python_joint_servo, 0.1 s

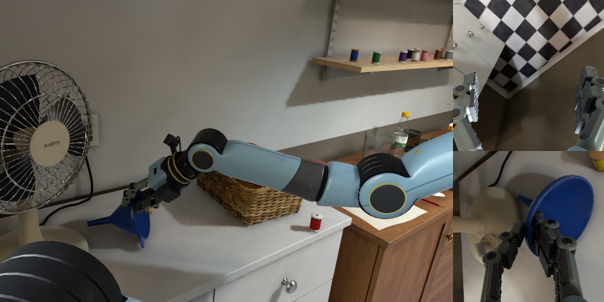R joints 48 6 51 -5 -52 -119, 779 -339 996, 72 -17 -67, -64 -52 -56, 8. L joints 53 0 62 0 -115 0, 614 241 1026, 0 0 -100, 0 100 0, 104. Torso joints 536. Camera 519 370 1407, 8 -93 -35, -99 -12 8
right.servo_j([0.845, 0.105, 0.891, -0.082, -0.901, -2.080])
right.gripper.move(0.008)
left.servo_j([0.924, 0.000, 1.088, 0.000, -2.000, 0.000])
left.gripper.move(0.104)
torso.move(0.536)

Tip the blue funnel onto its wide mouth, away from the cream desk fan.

right.servo_j([0.741, 0.116, 1.045, -0.091, -0.864, -1.930])
right.gripper.move(0.006)
left.servo_j([0.923, 0.000, 1.090, 0.000, -2.000, 0.000])
